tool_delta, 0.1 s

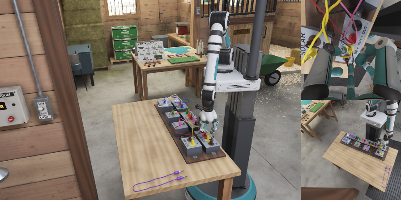R 315 766 1183, 7 99 12, 92 -2 -40, 44, tips 0 -31 147, 26 -8 109, 17 24 147, -18 25 147, -26 -8 108. Base. Camera 891, -2 42 91, 100 5 0

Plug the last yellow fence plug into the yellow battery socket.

R498498503500506484501t500500500i500500500m500500500r499500500l500500500 B500500500
